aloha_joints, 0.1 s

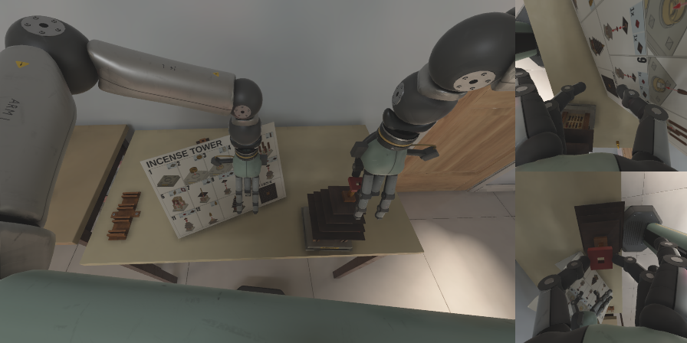R joints 131 44 -123 131 -69 20 -12, 412 -209 316, 0 0 -100, -100 -7 0, 32, tips 0 -26 144, 23 82 143, 0 24 146, -23 82 143. L joints 99 19 -112 105 -69 3 0, 475 67 173, 0 0 -100, 100 8 0, 46, tips 0 33 145, 23 -101 131, 0 -31 147, -23 -100 131. Torso joints 805. Base. Camera 127 6 740, 57 5 -82, 9 -100 0
[1.734, 0.340, -1.959, 1.838, -1.211, 0.059, -0.009, 0.36, 0.000, 0.033, 0.145, 0.023, -0.101, 0.131, 0.000, -0.031, 0.147, -0.023, -0.100, 0.131, 2.292, 0.767, -2.140, 2.288, -1.212, 0.347, -0.201, 0.25, 0.000, -0.026, 0.144, 0.023, 0.082, 0.143, 0.000, 0.024, 0.146, -0.023, 0.082, 0.143, 0.805, 0.000, 0.000, 0.000]

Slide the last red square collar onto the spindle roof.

[1.734, 0.340, -1.959, 1.839, -1.211, 0.059, -0.008, 0.37, 0.000, 0.033, 0.145, 0.023, -0.103, 0.128, 0.000, -0.032, 0.147, -0.023, -0.103, 0.128, 2.275, 0.763, -2.145, 2.282, -1.207, 0.337, -0.204, 0.14, 0.000, -0.021, 0.143, 0.023, 0.083, 0.143, 0.000, 0.017, 0.145, -0.023, 0.083, 0.143, 0.805, 0.000, 0.000, 0.000]
